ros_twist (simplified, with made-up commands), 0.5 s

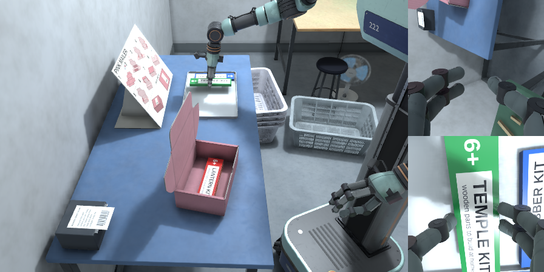R 364 -667 51, 9 -6 -99, -46 -89 1, 48, tips 0 -31 145, 12 33 147, -12 34 146. L 397 223 185, 72 -26 -64, -61 22 -77, 28, tips 0 23 146, 12 -22 147, -12 -22 147. Base. Camera 897 583 877, -28 -71 -65, -92 39 -2

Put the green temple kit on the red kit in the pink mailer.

right_twist: {linear: {x: 0.056, y: 0.209, z: 0.076}, angular: {x: 0.00, y: -0.01, z: 0.74}}
right_gripper: {position: 0.033}
right_thumb: {thumb_x: 0.000, thumb_y: 0.000, thumb_z: 0.000}
right_index: {index_x: 0.000, index_y: 0.000, index_z: 0.000}
right_middle: {middle_x: 0.000, middle_y: 0.000, middle_z: 0.000}
left_twist: {linear: {x: -0.001, y: 0.000, z: 0.000}, angular: {x: 0.00, y: 0.00, z: 0.00}}
left_gripper: {position: 0.028}
left_thumb: {thumb_x: 0.000, thumb_y: 0.000, thumb_z: 0.000}
left_index: {index_x: 0.000, index_y: 0.000, index_z: 0.000}
left_middle: {middle_x: 0.000, middle_y: 0.000, middle_z: 0.000}
cmd_vel: {linear: {x: 0.000, y: 0.000}, angular: {z: 0.000}}
